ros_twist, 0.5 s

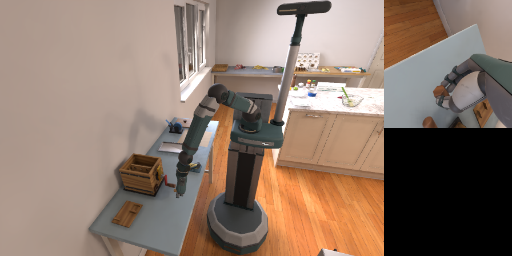R 480 -327 81, -35 -37 -86, 88 19 -43, 18, tips 15 30 124, 21 63 126, 4 63 125. Base. Camera 1115 1 908, -81 -30 -51, -33 94 -4

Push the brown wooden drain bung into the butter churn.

twist: {linear: {x: -0.223, y: 0.026, z: 0.041}, angular: {x: -0.02, y: 0.13, z: 0.08}}
gripper: {position: 0.003}
thumb: {thumb_x: 0.000, thumb_y: 0.000, thumb_z: 0.000}
index: {index_x: 0.000, index_y: 0.000, index_z: 0.000}
middle: {middle_x: 0.000, middle_y: 0.000, middle_z: 0.000}
cmd_vel: {linear: {x: 0.000, y: 0.000}, angular: {z: 0.000}}
